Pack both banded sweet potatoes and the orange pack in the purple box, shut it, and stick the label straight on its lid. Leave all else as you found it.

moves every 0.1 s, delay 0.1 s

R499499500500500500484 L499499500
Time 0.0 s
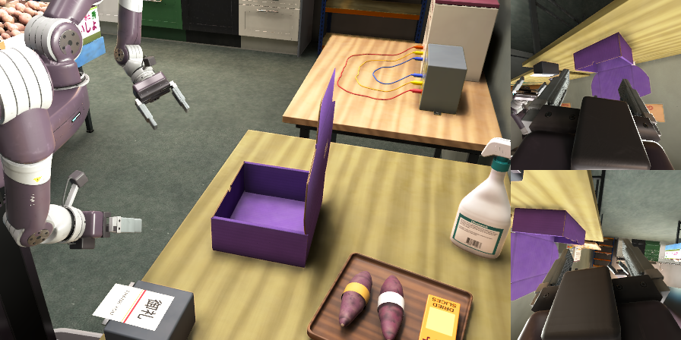C532 R429664454540558570409527530094e418563402 L443650558557560443580474554094e413547598

R503499495496502501500
R509499487490506504500
R512498482486508506500
R513497481484509506500
R514497480484510506500
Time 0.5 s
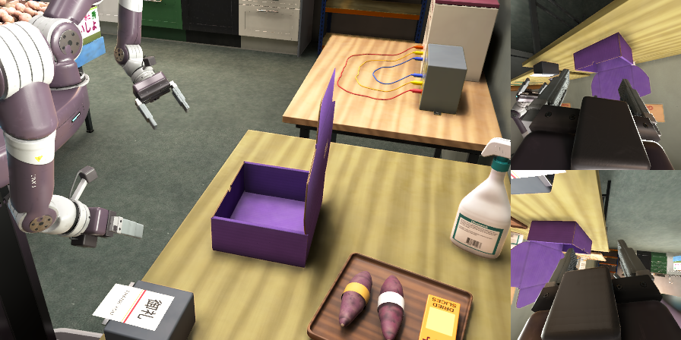C532 R433663449542571557410526534078e418556407 L443650558557560443580474554094e413547597

R514497479484510506500
R513496478485510505500
R513495476485510505500
R513494475485511505500
R513493474485512505500
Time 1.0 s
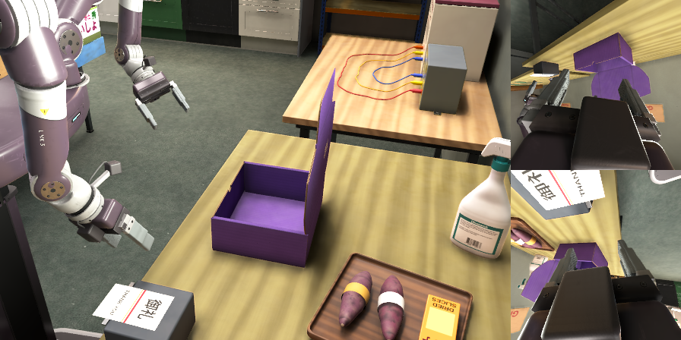C532 R440662437541587527414528542078e417543419 L443650558557560443580474554094e413547597

R512492472485512506500
R512491468486512506500
R512488465488513506500
R511486459489515507500
R509483455493517506500
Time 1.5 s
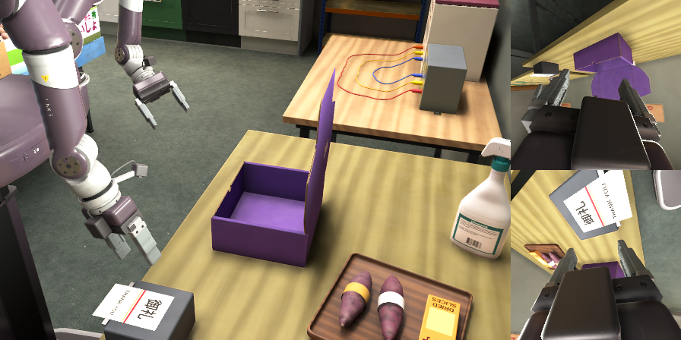C532 R447657421534594497422530555078e414535427 L443650558557560443580474554094e413547597

R508481451497518504500
R505482451501516503500e483498486 Le500500501
R502485456504513501500
R499487461507511498500
R497488461509511496500
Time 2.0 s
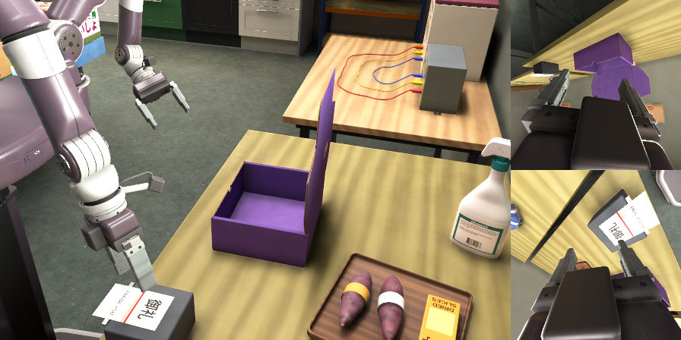C532 R451648399526596489438525574078e406533423 L443650558557560443580474554094e413547598

R494489457511510494500
R491490454513508492500
R489491454514507490500
R486493456514506490500
R485494459514504489500
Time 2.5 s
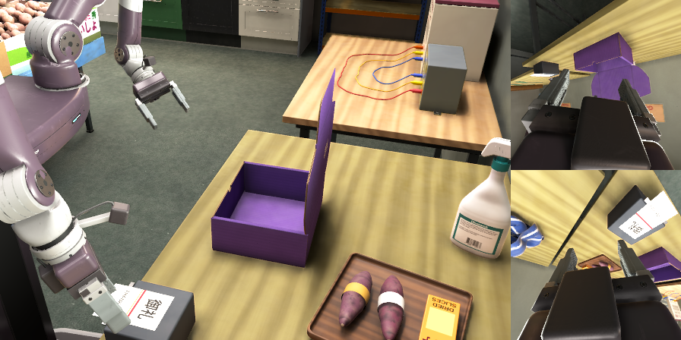C532 R447643376539592507453513588078e396538409 L443650558557560443580474554094e413547598

R489495470510502491500
R494498487504501496500
hold
hold
R500499501
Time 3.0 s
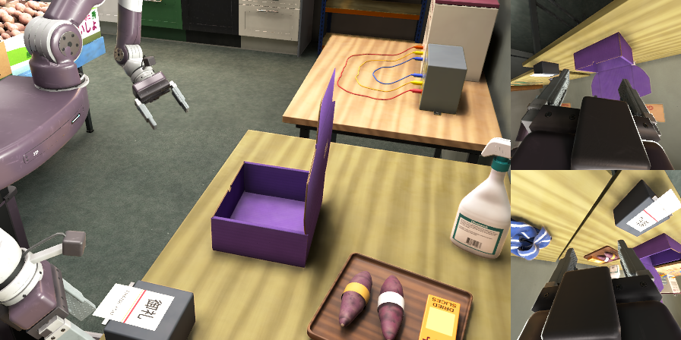C532 R444642366548586516457507590078e391543399 L443650558557560443580474554094e413547598

hold
B501499501
B506496509
B516491522
B527485537
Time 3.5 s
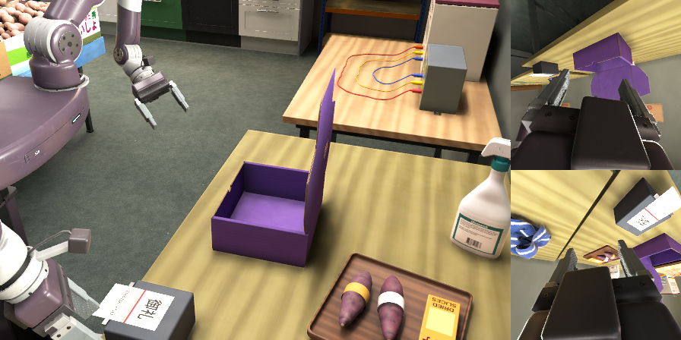C532 R447641367548586517456507589078e393543398 L442650559558559444579474555094e413547597

B538479549
B546475560
L503500497 B552472569
B555471574
B557471576
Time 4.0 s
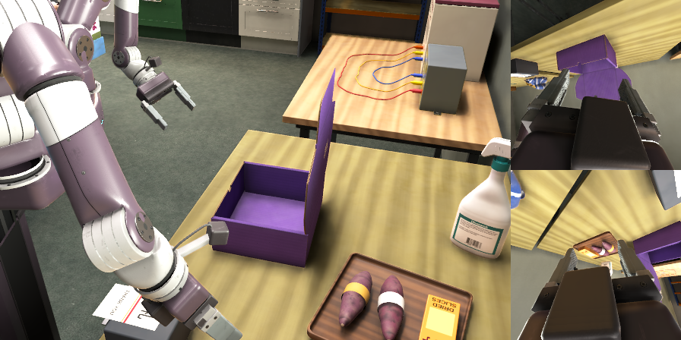C532 R493642373543587526438507578078e429543394 L449650560568560458566474570094e411547593

R499498502 B556471574
B552473568
B546476560
B538480551
B528484538
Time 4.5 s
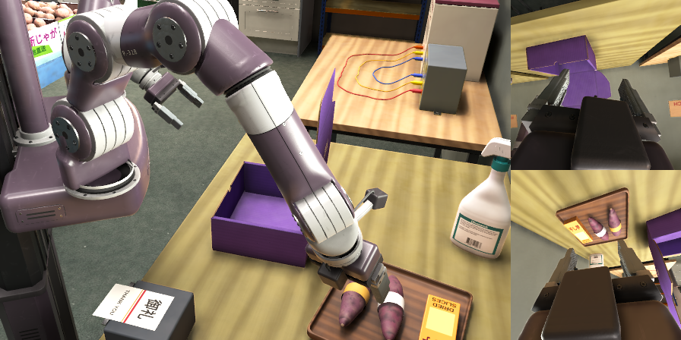C532 R546642394534587536421507560078e480543398 L457650564576560476547474584094e411547586

B518490524
B507496510
hold
hold
hold
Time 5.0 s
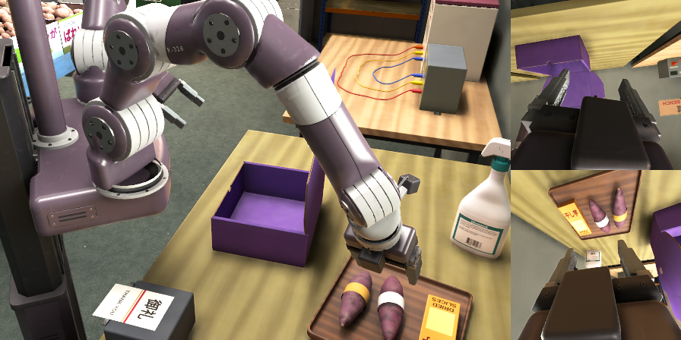C532 R556642401533587538417507556078e494542402 L457650565578560481542474587094e411547584

hold
hold
hold
hold
hold
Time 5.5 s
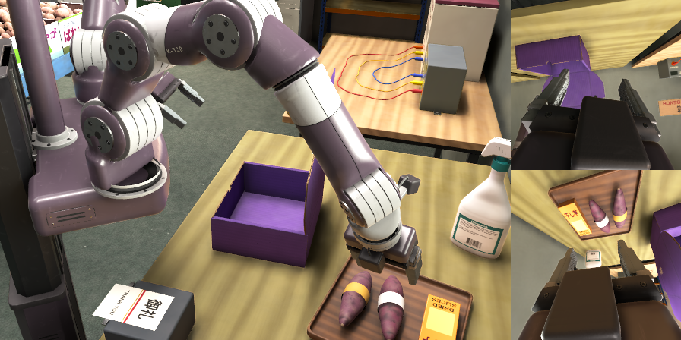C532 R556642401533587538417507556078e494543402 L458650566578560480542474587094e411547584

R512512505500499498500
R528527509499498496500
R535534511499497496500
R536534510499497496500
R535532510499498497500
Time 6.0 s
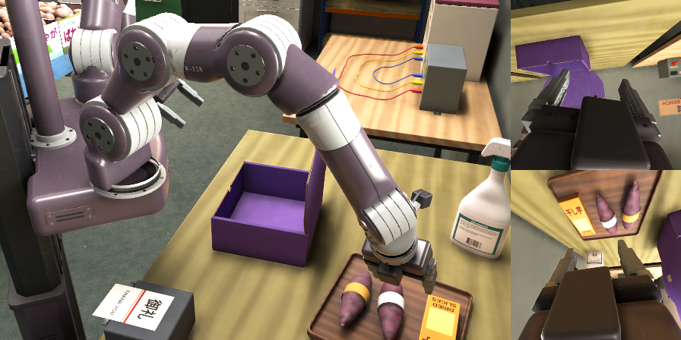C532 R567653405535586538416511553078e502552402 L457650566578560480542474587094e411547584

R534531510499497499500
R535529510500495501500
R534528510501493503500
R526528507501494503500
R515526504501496502500
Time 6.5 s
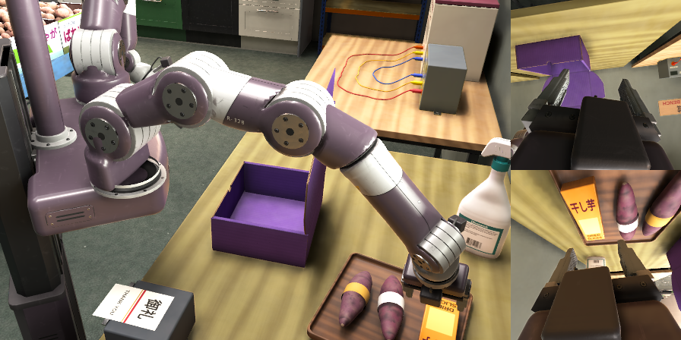C532 R585669410529586541411508545078e516575404 L457650566578560480542474587094e411547584

R506516501501498500500
R501505500500499499500
hold
hold
hold
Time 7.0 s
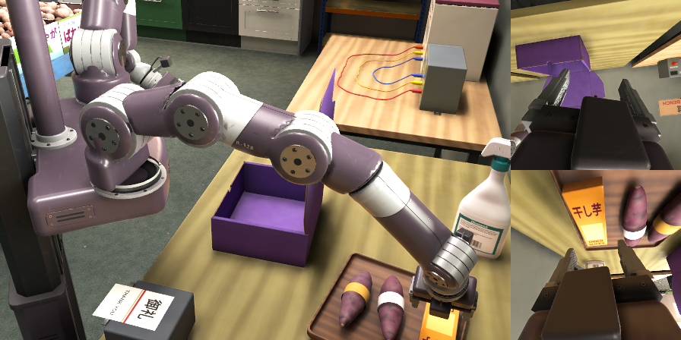C532 R588675410526586543409507542078e519586404 L457650565578560480542474587094e411547584

hold
R502511502
R504523505
R504528506
R504526505
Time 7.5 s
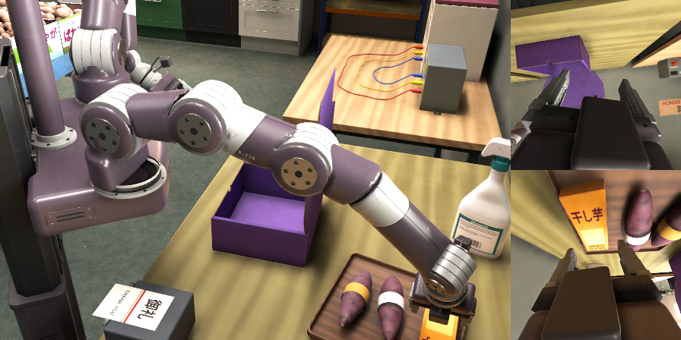C532 R590681412526586543409507542078e519592404 L457650566578560480542474587094e411547584

R503524505
R502522505
R501517504
R500511503
R500504501
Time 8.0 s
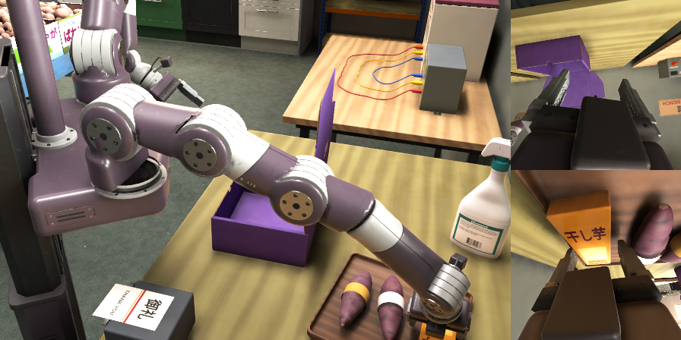C532 R591693414526586543409507542078e519607406 L457650566578560480542474587094e411547584

R500500500
hold
R499499500500500500483
R499499500
hold
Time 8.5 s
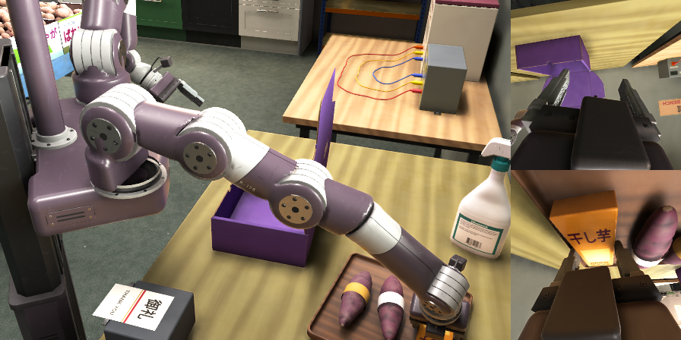C532 R592693414526586543409507542065e519609407 L457650566578560480542474587094e411547584

hold
hold
R499499500500500500494
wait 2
R499500500500500500510
R499501500500500500506
R499503500
R499503499
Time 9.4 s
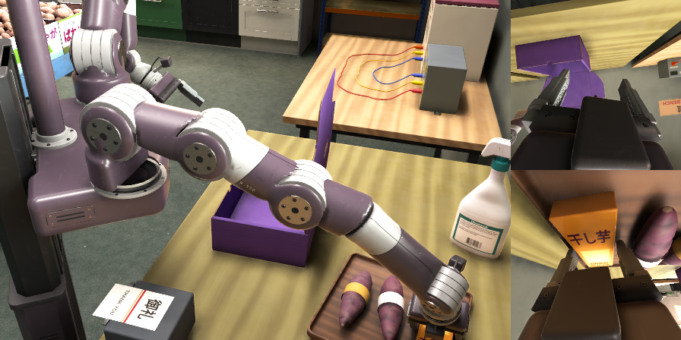C532 R591694414526587543409507542070e519609407 L457650566578560480542474587094e411547584

R499503499
R499502500
R499501500
hold
hold
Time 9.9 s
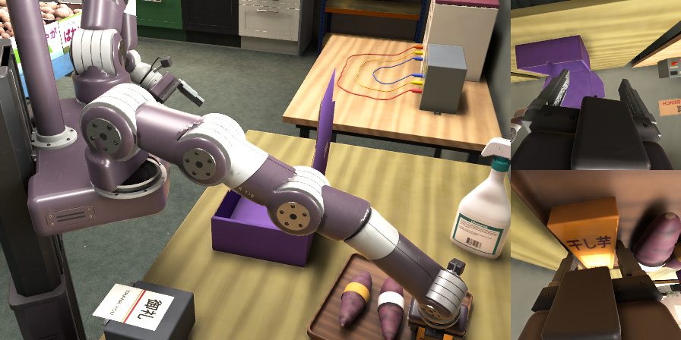C532 R591696414526587543409507542070e518612407 L457650566578560480542474587094e411547584

R499499500500500500491
hold
hold
hold
R499499500500500500494
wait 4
R498498500
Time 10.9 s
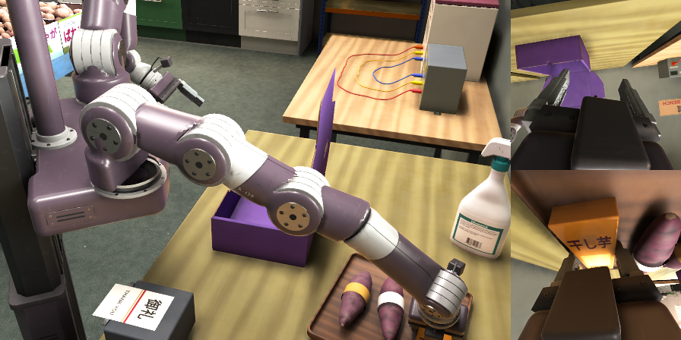C532 R591696414526587543410507542065e518612407 L457650566578560480542474587094e411547584

hold
hold
hold
R499484499
R498469499
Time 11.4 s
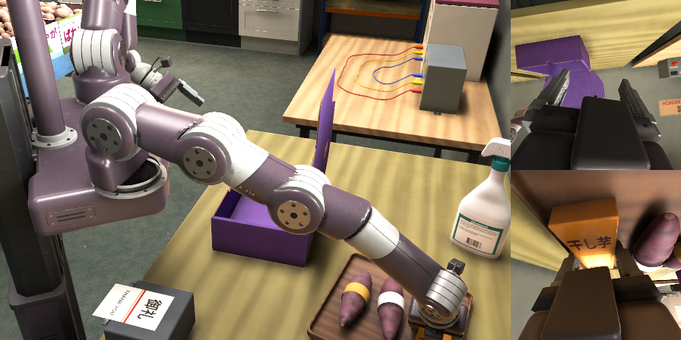C532 R591695414526587543409507542065e518611407 L458650566578560480542474587094e411547584

R495455497500502499500
R488450496499505498500
R483446493499508497500
R477449491499511497500
R473452490498513497500e479435501 Le501500499
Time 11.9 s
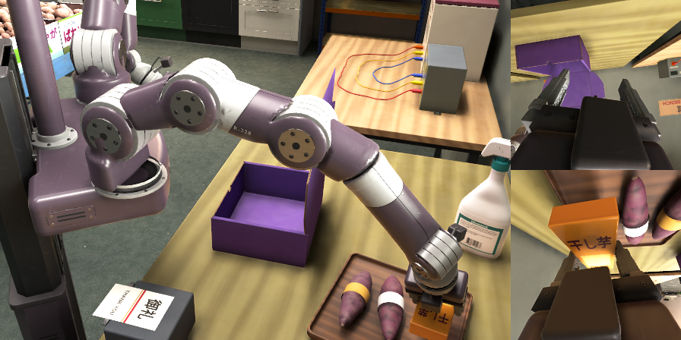C532 R587672412534586539414511550065e517581406 L458650566578560480542474587094e411547584

R470452491498513497500
R468455496498513498500
R465457500498514499500
R462460505497515500500
R461462508497515501500
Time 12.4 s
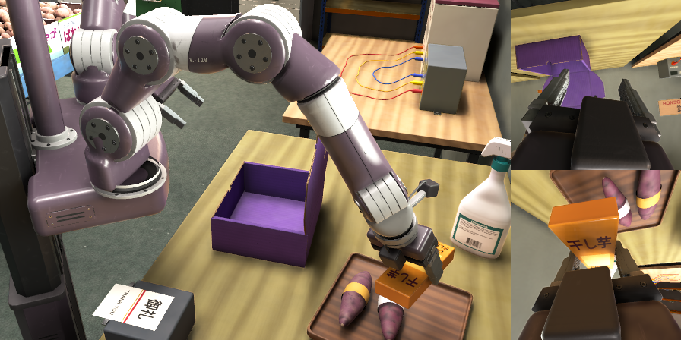C532 R571649410546585525431518570065e502550409 L458650566578560480542474587094e411547584

R460464511496515501500
R459466512496515501500
R458468515497515501500
R458470517497515501500
R458472519498514501500
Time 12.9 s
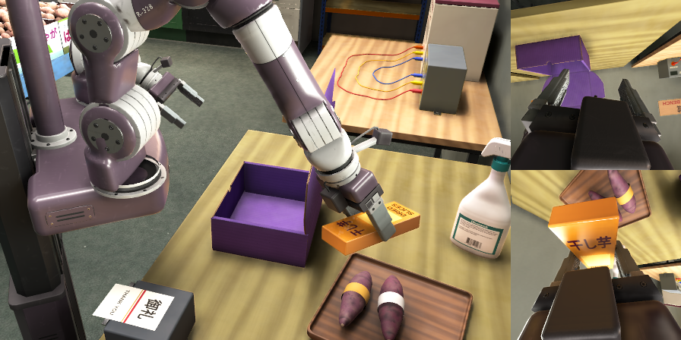C532 R550631417550586505452523585065e480529421 L457650566578560480542474587094e411547584

R458474522499514501500
R459477525500513500500
R459480527500513500500
R459483529501512501500
R458486532502512501500
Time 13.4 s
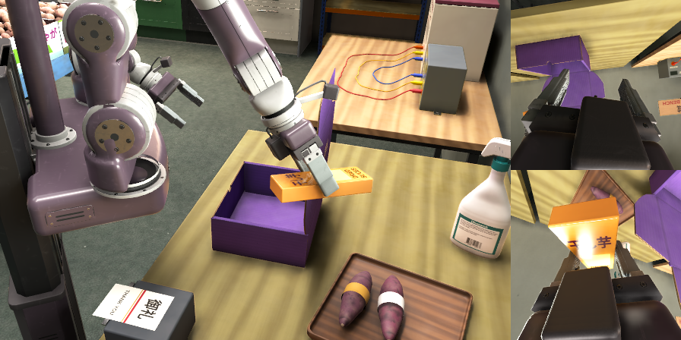C532 R528618430550586491475525594065e461513430 L457650566578560480542474587094e411547584

R459490534503511501500
R460494536504510502500
R462500538505509502500
R466507541505510501500
R472517541505510500500
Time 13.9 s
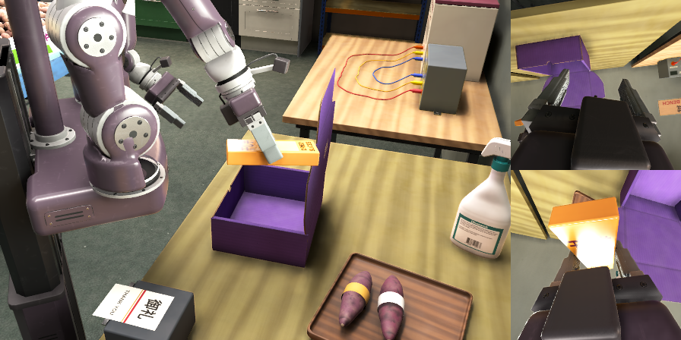C532 R507614449547587486493520598065e446511430 L457650566578560480542474587094e411547584

R478525541505510500500e521510532
R485533539504509500500
R491539537504508499500
R497542532504507498500
R500545530504507498500
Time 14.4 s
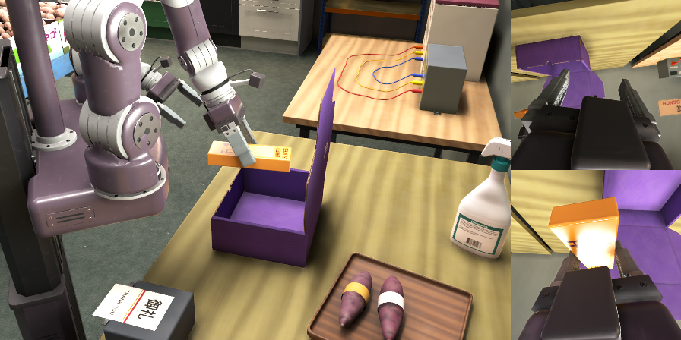C532 R499630469546587483511514598065e456517448 L457650566578560480542474587094e411547583

R502545527503506499500
R504546526503506498500
R506545524503505498500
R508543522503505498500
R511536516503504498500
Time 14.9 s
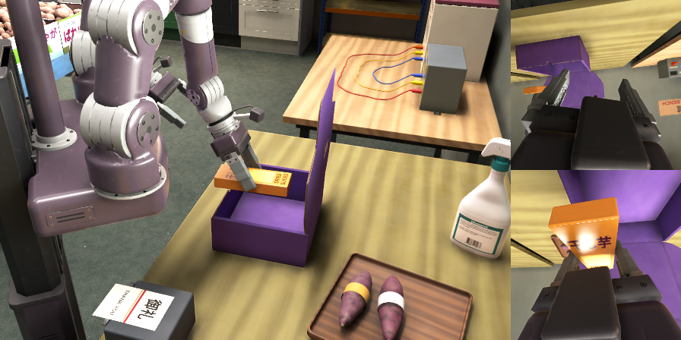C532 R501655483546587480523510597065e465536474 L457650566578560480542474587094e411547583

R512527510
R508515504502501499500
hold
hold
R499499499500500500500
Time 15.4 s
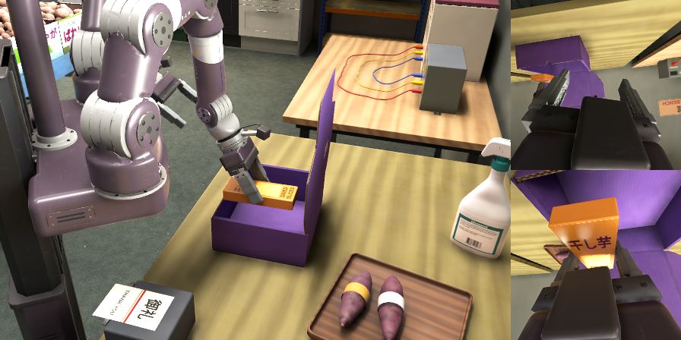C532 R505665487547586481526507596065e470548481 L457650566578560480542474587094e411547583

R499499499
hold
hold
hold
R500499498
hold
R500499498
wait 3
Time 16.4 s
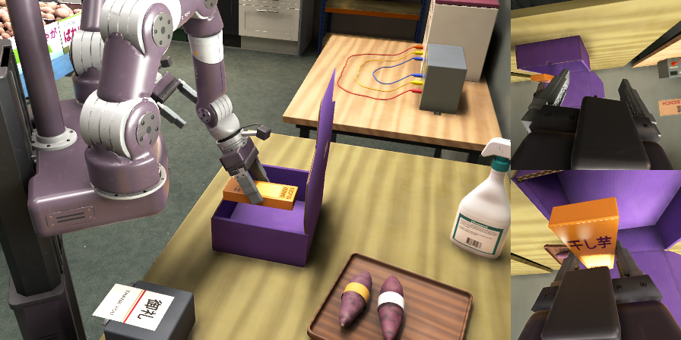C532 R505665487547586481526507596065e470548481 L457650566578560480542474587094e411547583

R505507496 Le500501505
R509516494
R507524496500499500500
R502529498
R500531499
